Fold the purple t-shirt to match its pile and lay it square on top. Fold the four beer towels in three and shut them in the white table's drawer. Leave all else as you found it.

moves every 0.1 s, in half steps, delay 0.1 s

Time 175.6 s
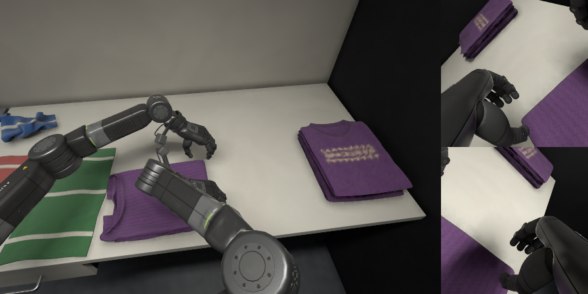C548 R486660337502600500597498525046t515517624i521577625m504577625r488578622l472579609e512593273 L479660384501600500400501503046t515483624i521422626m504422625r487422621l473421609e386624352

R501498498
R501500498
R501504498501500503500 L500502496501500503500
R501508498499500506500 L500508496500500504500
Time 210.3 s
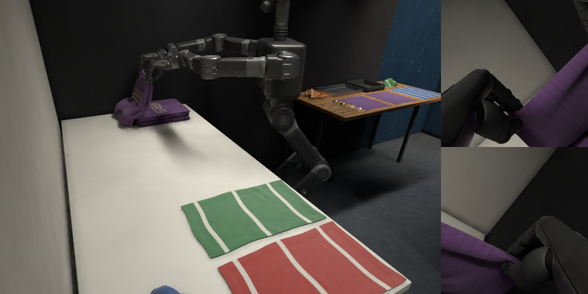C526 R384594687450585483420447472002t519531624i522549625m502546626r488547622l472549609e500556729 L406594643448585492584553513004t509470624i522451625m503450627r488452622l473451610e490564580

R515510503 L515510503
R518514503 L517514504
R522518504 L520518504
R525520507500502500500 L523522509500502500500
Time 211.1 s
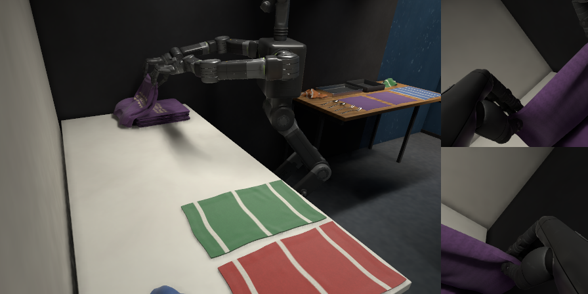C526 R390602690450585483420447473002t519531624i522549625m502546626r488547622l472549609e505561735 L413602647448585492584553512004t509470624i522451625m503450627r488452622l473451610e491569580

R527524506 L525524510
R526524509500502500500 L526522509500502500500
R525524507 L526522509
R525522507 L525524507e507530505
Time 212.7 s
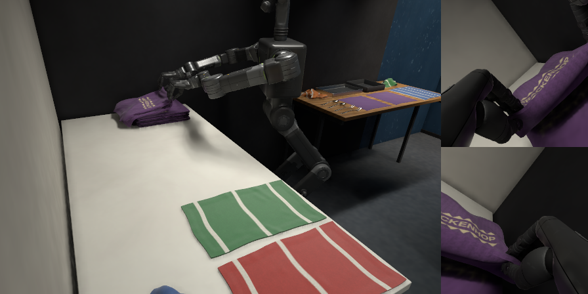C526 R409624699449584484419446476002t519531624i522549625m502546626r488547622l472549609e523579746 L431624657447585493584553510004t509470624i522451625m503450627r488452622l473451610e496588585

R526522509 L526522509
R525520510500502503500 L525520510
R526520512 L528520510e516526512
R526520512500502500500 L528518510501502502500e519534510
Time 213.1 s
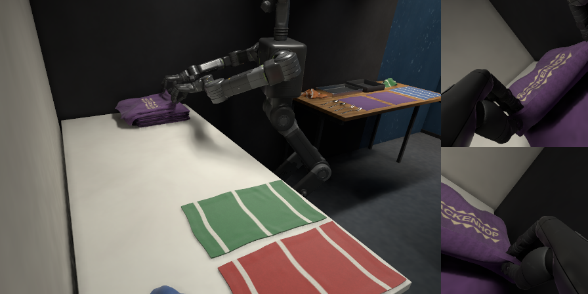C526 R414629701448584484420446476002t519531624i522549625m502546626r488547622l472549609e528583747 L436629659446584494583554510004t509470624i522451625m503450627r488452622l473451610e499593586

R528518510 L528518510
R528516510 L528518510500502500500
R525514510500502500500 L526514509
R521510509 L522512507500502500500
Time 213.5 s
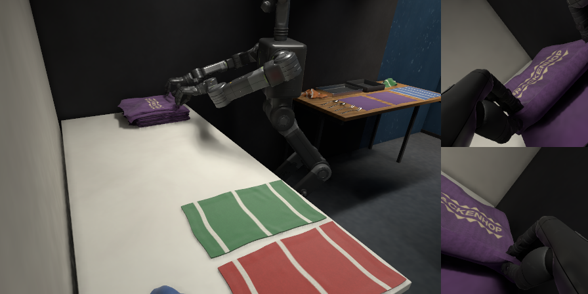C526 R420633704448584485419446477002t519531624i522549625m502547626r488547622l472549609e533586749 L441633662446584494583555509004t509470624i522451625m503450627r488452622l473451610e502599588

R518508506 L518508506
R512504505 L514504504
R507502502
L504500499
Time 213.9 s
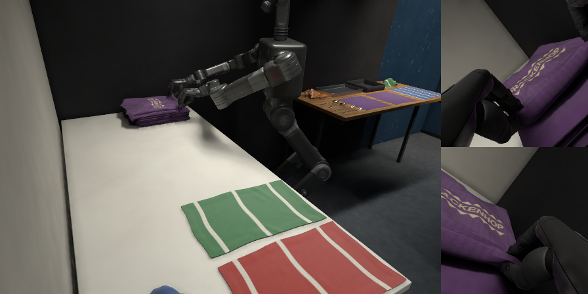C526 R423636706448584485419446478002t519531624i522549625m502547626r488547622l472549609e537588750 L445635663446584495583555508004t509470624i522451625m503450627r488452622l473451610e504600589

hold
hold
hold
R504498499 L506498500
R507500502 L508498501e510510505
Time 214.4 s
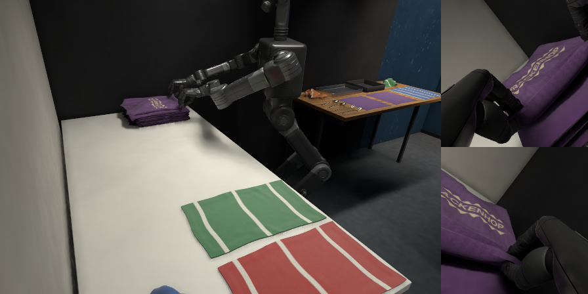C526 R423636706448584485419446478002t519531624i522549625m502547626r488547622l472549609e537588750 L445636664446584495583555508004t509470624i522451625m503450627r488452622l473451610e504600589

R510500505501502502500 L511500504e514518507
R511502506 L514502504e514518507
R512504508 L514504504
R512502508 L514502504
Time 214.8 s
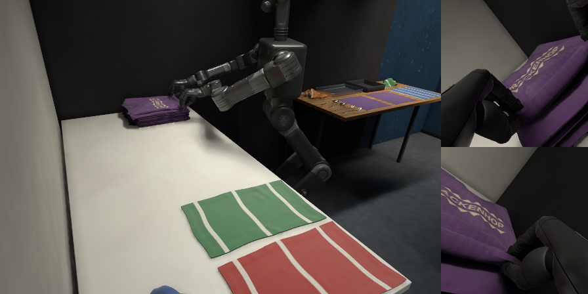C526 R425637707447584486419445478002t519531624i522549625m502547626r488547622l472549609e538589750 L447637665446584495583554508004t510470624i522451625m503450627r488452622l473451610e506603590

R510502505 L513502502
R507500505 L510502502
hold
hold
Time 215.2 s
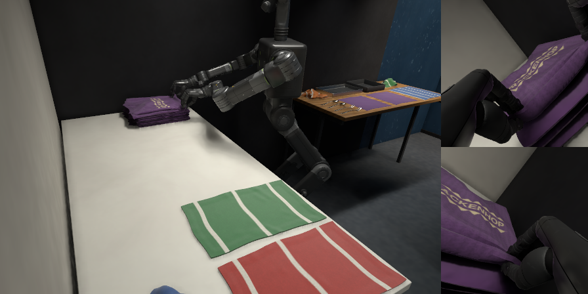C526 R426637709447584486419445478002t519531624i522549625m502547626r488547622l472549609e540589750 L449637666446584495583555508004t510470624i522451625m503450627r488452622l473451610e507604591

hold
Rt501533486i497482491m503492495r500501500l500502500 Lt509466486i497519491m502512493r500500499l499499500
R503498500t499519493i499496497m501502498r499511502l498509501 L504498499t507480493i499505497m501499497r499492500l498492501
Rt497499499i499514501m500517500r499520501l498520501 Lt506500499i500487501m501482500r499481501l498479501
R503496500t496488501i499522501m499521500r500522501l500521500 L506496498t505510501i500478501m501479499r500478501l499478500
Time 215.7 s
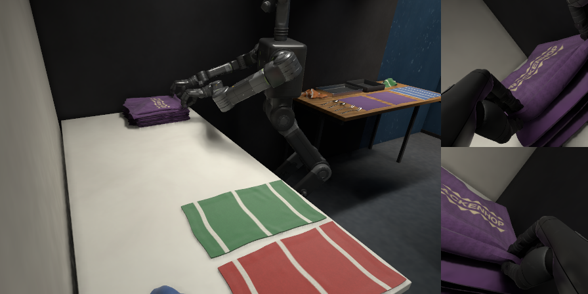C526 R426637709447584486419445478004t519532623i522552626m505551626r487553623l471554610e540589750 L449637666446584495583555508006t510469623i522450626m503447626r487447622l471447610e507604591

R504496499t496484501i499520500m500518499r501513499l502517499 Lt504515501i499478499m501481499r501485500l501485499
R506494498i500515499m500514499r501508498l502509499 L503494497i499481497m501489498r501492499l501493499
Rt499496500i500506499m499507500r500505499l501506499 L503496497t500505500i499493498m500496499r500495499l501494499
R502494499 L504496499t499500500i500499500m500499500
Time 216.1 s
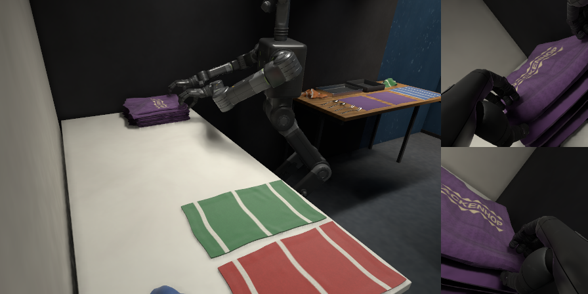C526 R427637709447584486419445478040t514518624i521574625m504573625r488571622l472574609e541589751 L450637666446584495583554508041t515481624i521424625m504426625r488428622l472427610e507604591

R503496497t501501500i500499500 L503496497t500499500i500502501
Ri500499500r500501500
L502496499i500501500
hold
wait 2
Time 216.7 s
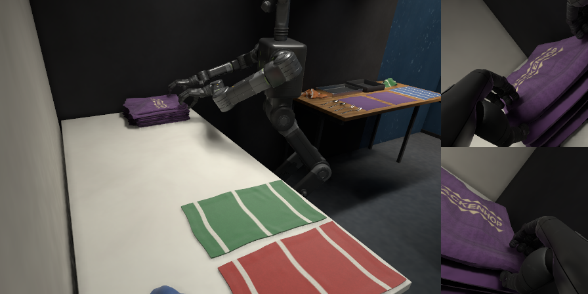C526 R427637709447584486419445478040t515519624i521574625m504575626r487575622l472577609e541588751 L450637666446584495583554508040t515481624i521426625m504425625r487425622l472423609e507604591

hold
hold
R499498496 L502498496
hold
hold
R500496497
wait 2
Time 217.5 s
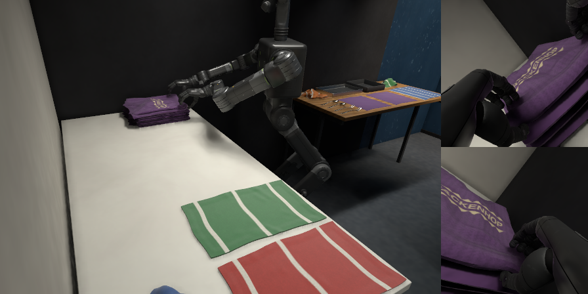C526 R427637709447584486419445478040t515519624i521574625m504575626r487575622l472577609e541589751 L450637666446584495583554508040t515481624i521426625m504425625r487425622l472423609e507604591

R506494498502500499500 L503496497
R508492501 L507492499
R513486502 L513486499502500499500
R517484504502498499500 L516484500500500497500
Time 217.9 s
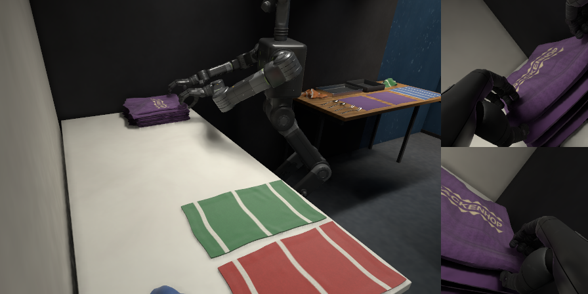C526 R428636709448584486419446478040t515519624i521574625m504575626r487575622l472577609e541588751 L451636666446584495584554508040t515481624i521426625m504425625r487425622l472423609e507604591

R521478506500498497500 L517480501
R522476504500500497500 L520476501500500497500
R522474504502500496500 L520474501502500496500
R520474501502500496500 L518474500
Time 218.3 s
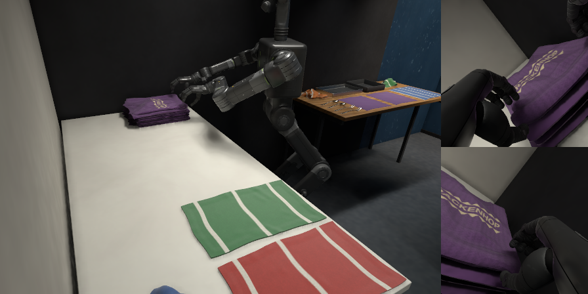C526 R432632710449585486418447477040t515519624i521574625m504575626r487575622l472577609e544582754 L454632666448585495585553508040t515481624i521426625m504425625r487425622l472423609e507604591

R518470500502500496500 L518472500499500496500
R518472500500500494500 L518472500500500494500
R518470500500500494500 L517472501500500494500
R517470498502502493500 L517470501500500494500e494486508
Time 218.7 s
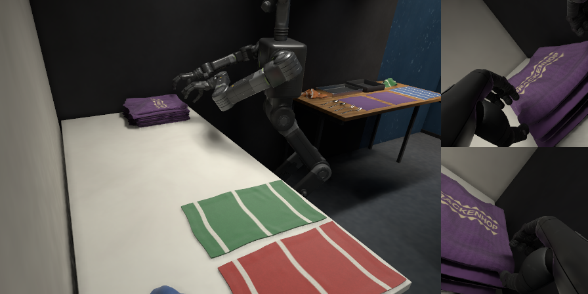C526 R436627711452587487416450477040t515519624i521574625m504575626r487575622l472577609e546575756 L458627667451587496586550508040t515481624i521426625m504425625r487425622l472423609e506603591

R516468497502502493500 L516468500501500492500
R515468495502502493500 L513468499501500492500
R513472494502504493500 L511472498502500493500e494484508
R510476494502504493500 L510476499500500494500e490478506
